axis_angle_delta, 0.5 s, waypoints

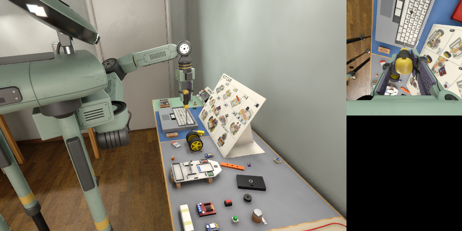R 645 141 190, 0 -1 -100, 100 -9 0, 31. Base. Camera 125 -665 555, 43 79 -44, 86 -50 -5

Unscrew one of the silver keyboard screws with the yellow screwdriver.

position: -0.1 -0.2 -0.1; rotation: 0.01 0.00 1.00 31.3; gripper: 2.2
base: 0.0 0.0 0.0
